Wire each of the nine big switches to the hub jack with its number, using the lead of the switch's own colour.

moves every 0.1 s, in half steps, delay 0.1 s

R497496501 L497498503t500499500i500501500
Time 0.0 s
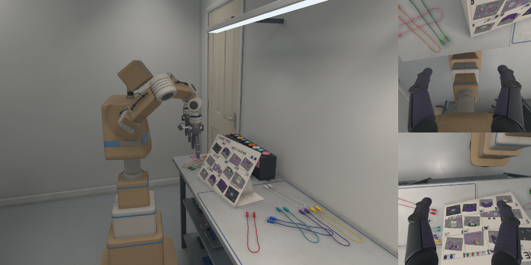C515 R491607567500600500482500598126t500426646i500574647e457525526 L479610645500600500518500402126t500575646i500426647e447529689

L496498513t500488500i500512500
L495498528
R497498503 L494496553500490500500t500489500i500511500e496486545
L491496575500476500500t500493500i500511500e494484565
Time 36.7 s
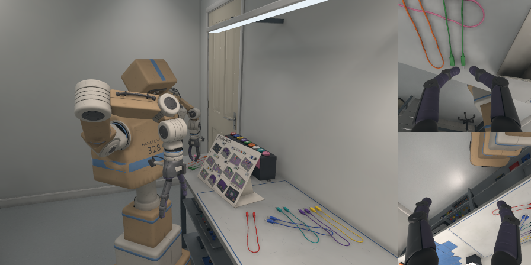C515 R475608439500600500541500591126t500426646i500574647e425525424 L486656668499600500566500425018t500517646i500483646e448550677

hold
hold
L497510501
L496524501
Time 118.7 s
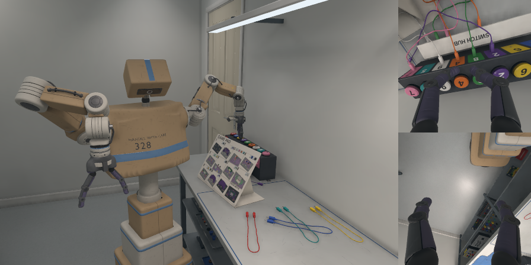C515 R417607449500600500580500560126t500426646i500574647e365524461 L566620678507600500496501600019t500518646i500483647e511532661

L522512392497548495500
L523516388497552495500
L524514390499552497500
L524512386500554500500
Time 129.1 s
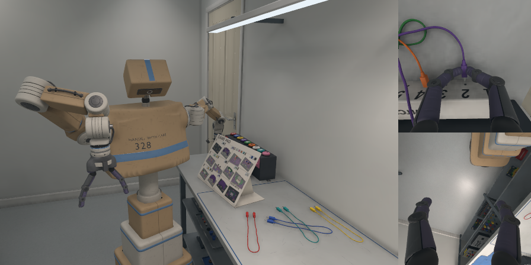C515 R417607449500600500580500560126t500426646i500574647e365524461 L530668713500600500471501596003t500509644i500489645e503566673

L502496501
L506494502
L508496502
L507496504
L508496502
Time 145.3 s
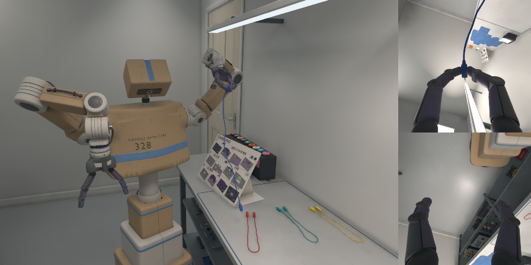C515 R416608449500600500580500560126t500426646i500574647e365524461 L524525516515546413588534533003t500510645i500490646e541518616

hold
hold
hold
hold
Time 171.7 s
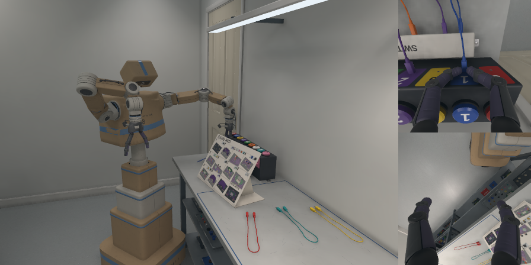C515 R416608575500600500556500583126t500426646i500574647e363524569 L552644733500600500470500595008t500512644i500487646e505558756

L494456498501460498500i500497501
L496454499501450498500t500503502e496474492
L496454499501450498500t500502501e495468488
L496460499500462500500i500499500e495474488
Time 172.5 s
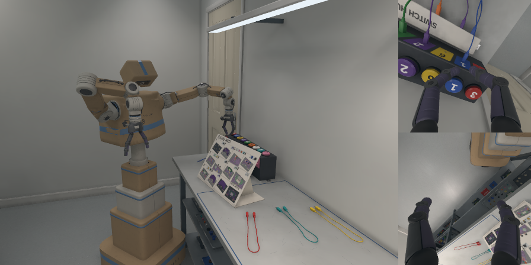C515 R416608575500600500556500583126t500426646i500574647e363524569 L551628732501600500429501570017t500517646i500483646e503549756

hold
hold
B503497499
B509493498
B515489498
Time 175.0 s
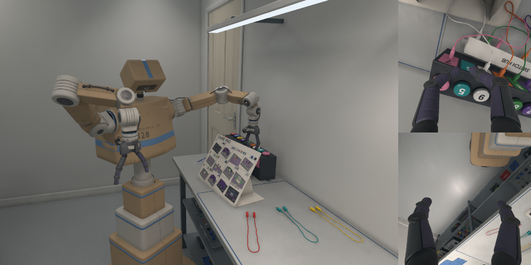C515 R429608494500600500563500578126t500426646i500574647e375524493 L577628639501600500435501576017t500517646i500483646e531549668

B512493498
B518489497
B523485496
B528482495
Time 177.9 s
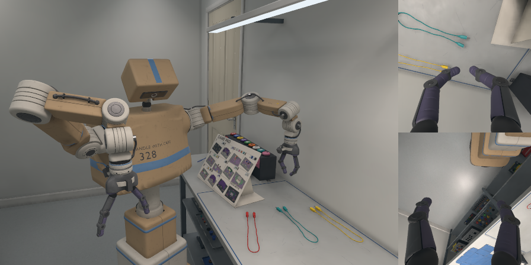C515 R442608415500600500569500572126t500426646i500574647e389524418 L603628547501600500442501581017t500517646i500483646e560549579

L495532490499480502500
L494546486497456503500
L492554485495432503500
L490558484497414501500
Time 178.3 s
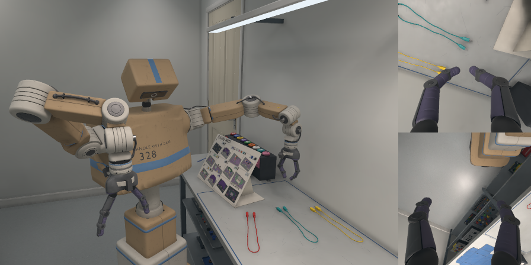C515 R442608415500600500569500572126t500426646i500574647e389524418 L602635545500600499428500570017t500517646i500483646e561553577

L490556484500408500500
L490556484500412500500
L492554485503422499500
L493544487503448499500
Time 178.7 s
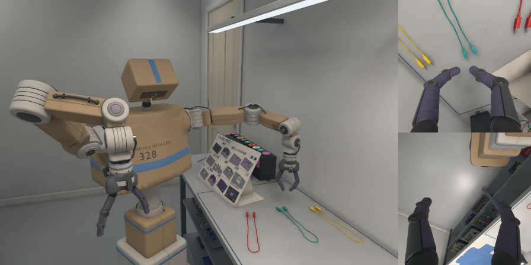C515 R442608415500600500569500572126t500426646i500574647e389524418 L601648541500600499401500510018t500517646i500483646e562563576

L494532492500470500500
L497514497500488500500
hold
hold
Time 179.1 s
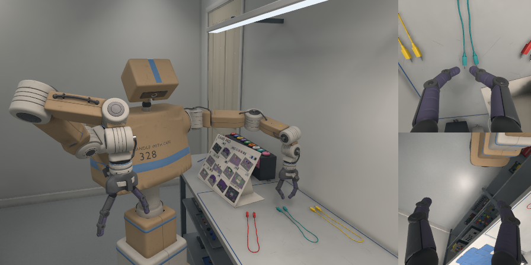C515 R442608415500600500569500572126t500426646i500574647e389524418 L600656539500600500401500483018t500517646i500483646e562569572

hold
hold
L497508503
L497520503
L497532503498502499500e498514493
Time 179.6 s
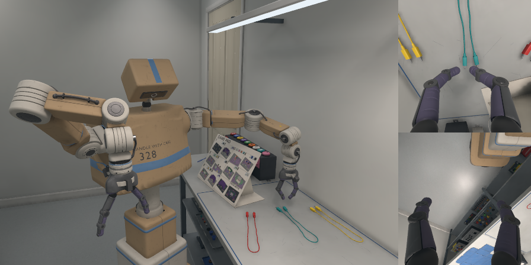C515 R442608415500600500569500572126t500426646i500574647e389524418 L600657539500600500401500483018t500517646i500483646e562569572

L494540505498504499500
L494540505
L497540503501502498500
L497530501
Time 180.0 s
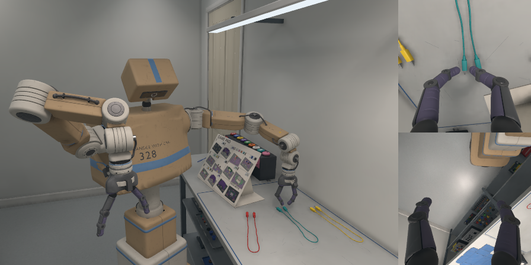C515 R442608415500600500569500572126t500426646i500574647e389524418 L600666540500600500401500485018t500517646i500483646e562573571

L497520501
L497512501
L497504501
hold
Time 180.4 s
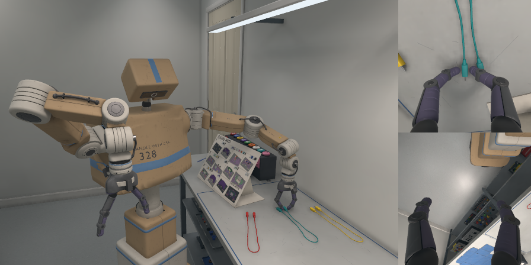C515 R442608415500600500569500572126t500426646i500574647e389524418 L600671540500600500401500486017t500517646i500483646e561577570

hold
Lt500496500i500504500
hold
Li500504500
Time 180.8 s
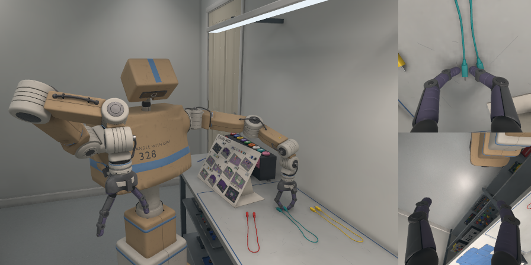C515 R442608415500600500569500572126t500426646i500574647e389524418 L600671540500600500401500486015t500516646i500485646e561577570

Lt500496500i500504500
Li500504500
Lt500494498i500509497
Lt500480489i500530482
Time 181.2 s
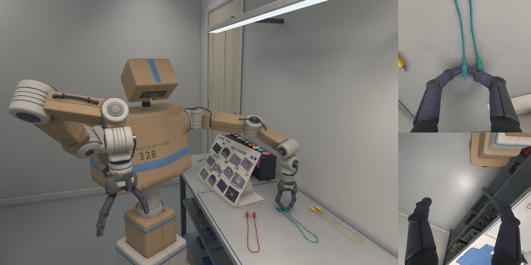C515 R442608415500600500569500572126t500426646i500574647e389524418 L600671540500600500401500486009t500513646i500488647e561577570

Lt500468479i500544465
Li500543466
Lt500469480i500544466
Lt500468479i500545464
Lt500468478i500546462
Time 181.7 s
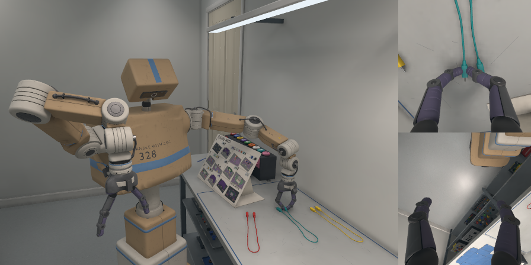C515 R442608415500600500569500572126t500426646i500574647e389524418 L600672540500600500401500486004t500510644i500490645e561577570

hold
L497496503
L494480505
L493462510
L488448530498500499500
L485442554497502497500
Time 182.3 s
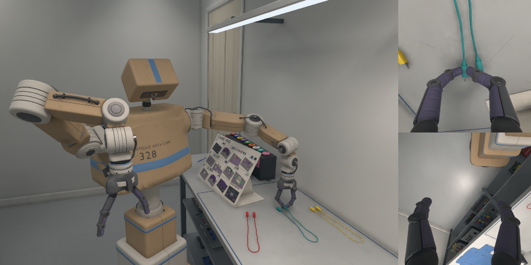C515 R442608415500600500569500572126t500426646i500574647e389524418 L600668541501600500401501486004t500510644i500490645e562574573

L481448580495512494500
L479458598494524494500
L479472598493532496500
L480478596493538496500
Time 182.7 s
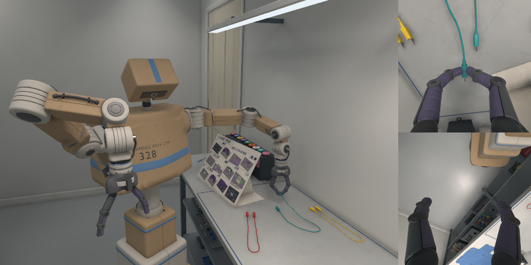C515 R442607415500600500569500572126t500426646i500574647e389524418 L597657556505600496400504495004t500510644i500490645e560568596

L481476599493544496500
L478474604492552498500
L470472608492558498500
L467470603494560498500
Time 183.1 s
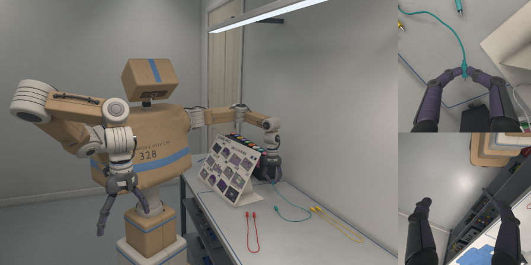C515 R442608415500600500569500572126t500426646i500574647e389524418 L592653578505599488404508527004t500510644i500490645e549568619

L473474578500548500500
L479480552502534501500
L482484538502528501500
L482484538502524501500
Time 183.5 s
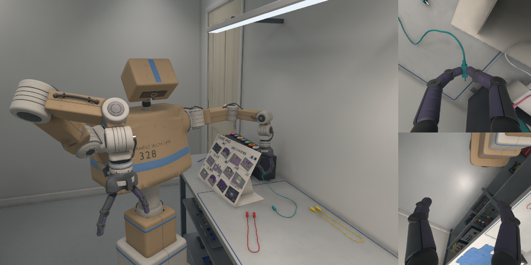C515 R442607415500600500569500572126t500426646i500574647e389524418 L587648596501599485420510559004t500510644i500490645e540570630

L480480544504526501500
L470474562506536500500
L462466574507544498500
L459462577508544496500e461444523
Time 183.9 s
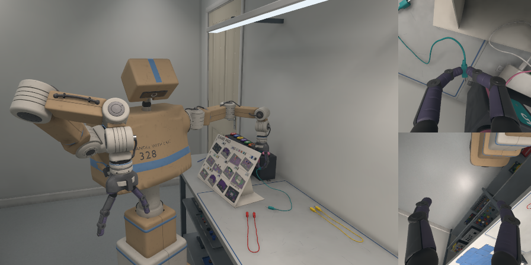C515 R442608415500600500569500572126t500426646i500574647e389524418 L582644607498599487435508575004t500510644i500490645e536566634

L459466575509540497500e461436517
L459474575509534497500e461434511
L461480576509528497500e460434506
L466498575508520496500e465448504
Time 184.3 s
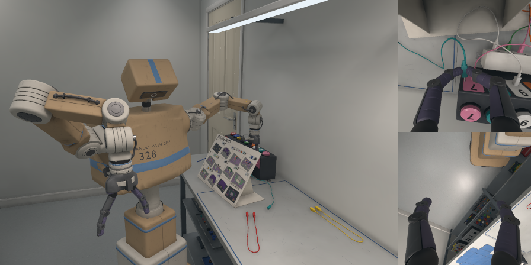C515 R442608415500600500569500572126t500426646i500574647e389524418 L574637624498600494461504592004t500510644i500490645e526552639

L474518569505512497500
L488540553505506497500
L501556538
L509544524t500468478i500547461
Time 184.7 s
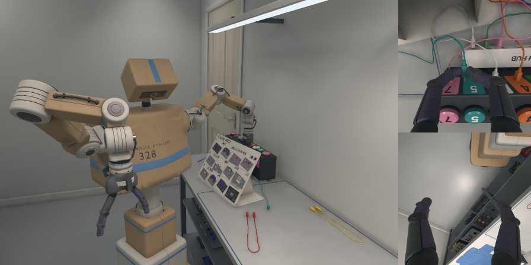C515 R442607415500600500569500572126t500426646i500574647e389524418 L569642638499600499472501596004t500510644i500490645e521546640

L512524514
L507508504
hold
hold
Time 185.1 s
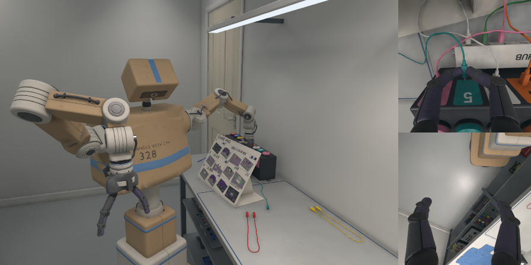C515 R442608415500600500569500572126t500426646i500574647e389524418 L571649642499600499472500596004t500510644i500490645e524550639

L497496501
hold
hold
hold
L499496502
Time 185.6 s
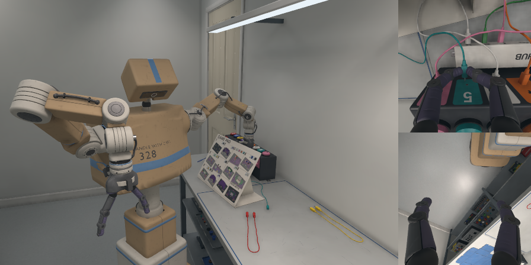C515 R442607415500600500569500572126t500426646i500574647e389524418 L571649642499600500471500596004t500510644i500490645e524550639

L502498507501500498500
L506498508
L506496506
L507496504
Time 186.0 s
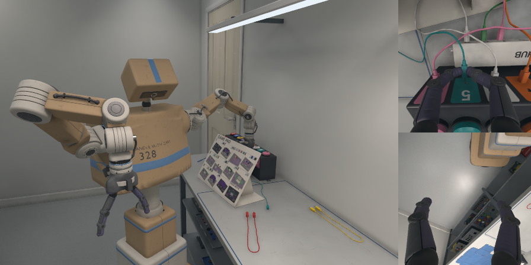C515 R442607415500600500569500572126t500426646i500574647e389524418 L573649643500600500471500596004t500510644i500490645e525551639

L508496502
L508496502
L508496502
L511496504
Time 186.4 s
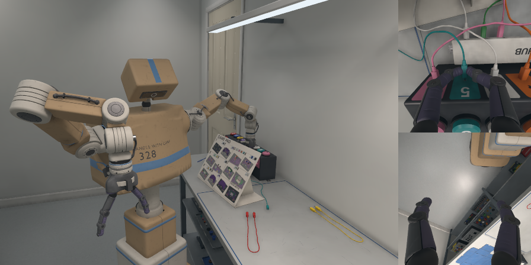C515 R442608415500600500569500572126t500426646i500574647e389524418 L574649644500600500471500596004t500510644i500490645e527552638

L513496504
L513496504
L516496503
L518498504
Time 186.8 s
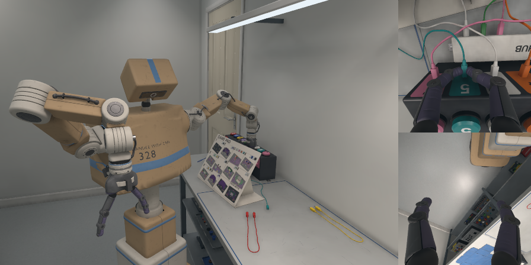C515 R442608415500600500569500572126t500426646i500574647e389524418 L576648644499600500471500596004t500510644i500490645e528552637

L521498507
L525498508
L521498507
L521498507
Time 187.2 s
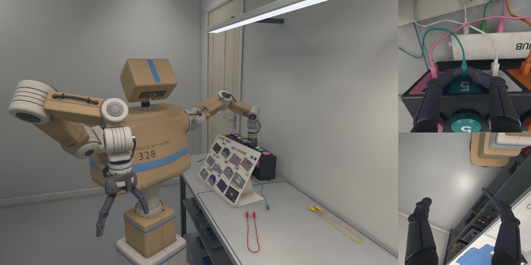C515 R442608415500600500569500572126t500426646i500574647e389524418 L577648645498600500471500596004t500510644i500490645e530554636

hold
hold
L517498505t500476486i500536476
L513496504t500493497i500512495
